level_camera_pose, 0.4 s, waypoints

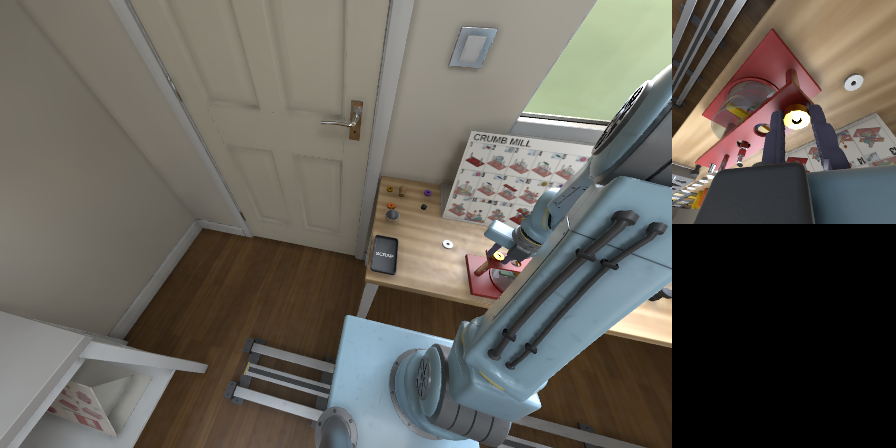R 444 528 279, 1 100 1, -74 0 67, 26. Base. Camera 660, 0 80 60, 100 0 0
R611632320501600501426500567026 B500500500

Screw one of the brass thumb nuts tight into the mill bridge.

R611632320501600501426500567041
